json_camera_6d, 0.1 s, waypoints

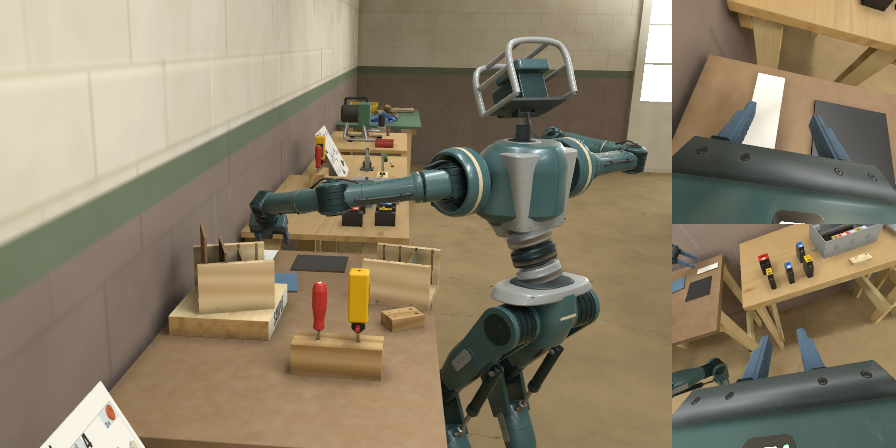R 596 -198 2497, -81 51 28, 18 -24 95, 36. L -198 47 2186, 6 51 86, 99 6 -10, 75. Base. Camera 680, 1 -97 -25
{"right": {"position": [0.596, -0.198, 2.497], "rotation": [-0.557, -0.824, -0.106, 0.177, -0.242, 0.954], "gripper": 0.036}, "left": {"position": [-0.198, 0.047, 2.186], "rotation": [0.102, -0.860, 0.501, 0.993, 0.057, -0.105], "gripper": 0.075}, "base": [0.000, 0.000, 0.000]}

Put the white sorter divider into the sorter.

{"right": {"position": [0.596, -0.198, 2.497], "rotation": [-0.551, -0.827, -0.111, 0.169, -0.241, 0.956], "gripper": 0.036}, "left": {"position": [-0.233, 0.073, 2.197], "rotation": [0.074, -0.876, 0.477, 0.996, 0.043, -0.075], "gripper": 0.075}, "base": [0.000, 0.000, 0.000]}
